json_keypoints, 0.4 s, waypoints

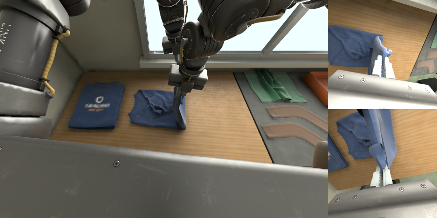R 375 -30 276, -1 10 -99, -1 -100 -10, 6. L 564 -25 279, 3 -25 -97, -1 -97 25, 7. Base. Head 6 60. Camera 116 7 618, 49 5 -87, 10 -99 0
{"right": {"points": [376.6, -41.6, 395.8, 375.5, -16.6, 277.7, 375.3, -42.8, 275.1]}, "left": {"points": [561.1, 5.1, 395.3, 564.0, -37.7, 282.4, 564.4, -11.8, 275.8]}, "base": [0.0, 0.0, 0.000], "head": [0.100, 1.051]}

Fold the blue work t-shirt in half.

{"right": {"points": [378.1, -83.0, 402.1, 376.1, -63.0, 283.1, 375.9, -88.7, 281.6]}, "left": {"points": [560.4, -43.3, 403.3, 562.9, -86.1, 290.5, 563.2, -60.1, 283.8]}, "base": [0.0, 0.0, 0.001], "head": [0.098, 1.051]}
